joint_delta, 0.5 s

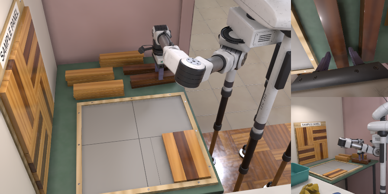R joints -40 107 85 138 -105 -82 -94, 516 -163 54, 0 0 -100, -5 -100 0, 57. Torso joints 536. Base. Camera 904 984 977, -20 -72 -67, -96 27 0

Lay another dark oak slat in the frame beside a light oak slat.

R499499499500500501501478 B500500500
